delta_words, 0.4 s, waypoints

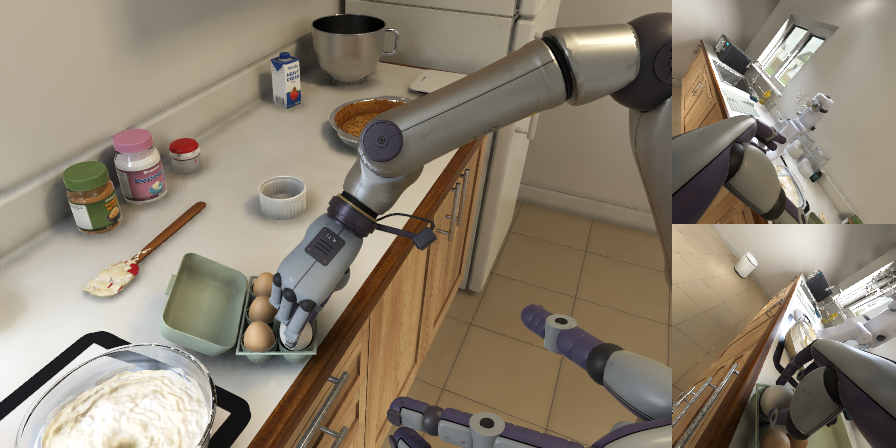R -52 516 502, -31 94 12, -55 -7 -83, 9, tips 17 28 137, 25 74 138, 6 32 78, -11 28 71. L 89 265 218, -64 21 73, 75 -1 66, 106, tips 17 12 136, 28 -115 137, 5 -116 138, -18 -116 134. Camera 1492, 0 58 82, 100 1 0

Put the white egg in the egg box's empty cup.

R down 10 tipaway 0 close 9t501505499i499495499m500500500r500500500 L right 0
